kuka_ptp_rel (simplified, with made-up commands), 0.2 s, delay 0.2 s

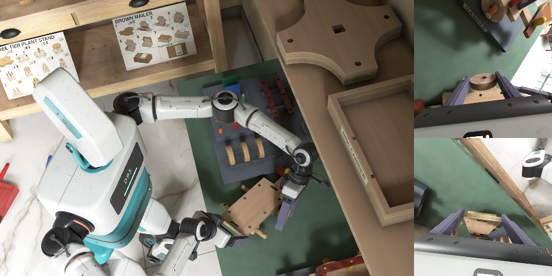R joints 100 29 -109 116 -103 45 -152, 425 31 86, 22 47 -86, -91 42 0, 110. L joints 87 20 -91 45 -63 85 11, 587 103 92, -16 -43 -89, -19 -87 46, 74. Torso joints 286. Base. Camera 735 -601 1587, -27 52 -81, 95 30 -12

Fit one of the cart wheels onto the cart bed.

R: PTP_REL {A1 0.00, A2 -0.07, A3 0.01, A4 -0.04, A5 0.01, A6 0.03, A7 0.02}
R: GRIP(99.7)
L: PTP_REL {A1 -2.80, A2 -1.48, A3 0.92, A4 -0.94, A5 0.59, A6 -0.97, A7 -4.90}
L: GRIP(63.1)
